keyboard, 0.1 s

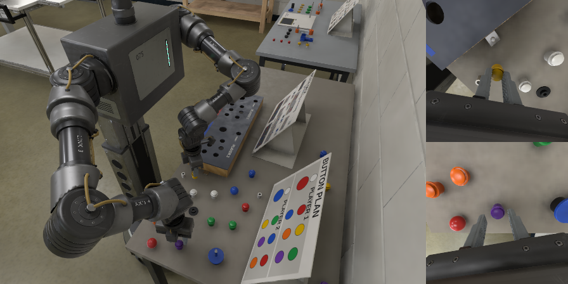R -126 854 396, 0 100 0, 98 0 -17, 40. L -83 848 684, 1 100 0, 32 0 -95, 20. Base. Camera 907, -1 70 71, 100 1 0

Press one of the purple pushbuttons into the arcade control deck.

R> f4 L> d11 r16 w9 q3 x20
